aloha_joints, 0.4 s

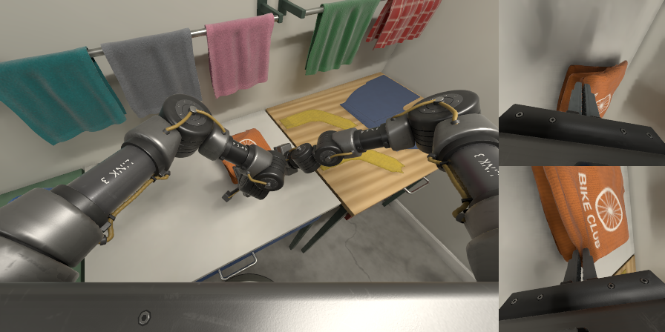R joints 82 24 -128 93 -8 -27 -152, 608 -94 921, 53 41 -74, 69 30 66, 6. L joints 80 -15 -127 84 -83 -38 139, 530 39 920, 60 27 -75, 66 36 66, 4. Torso joints 873. Base. Head 0 54. Camera 123 0 1559, 58 0 -81, 0 -100 0
[1.403, -0.267, -2.214, 1.459, -1.451, -0.666, 2.420, 0.03, 1.433, 0.416, -2.241, 1.630, -0.145, -0.473, -2.650, 0.05, 0.873, 0.000, 0.000, 0.000, -0.001, 0.950]

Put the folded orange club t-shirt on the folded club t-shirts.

[1.395, -0.274, -2.207, 1.459, -1.456, -0.657, 2.423, 0.17, 1.430, 0.425, -2.246, 1.644, -0.151, -0.474, -2.647, 0.19, 0.873, 0.000, 0.000, 0.000, 0.000, 0.950]
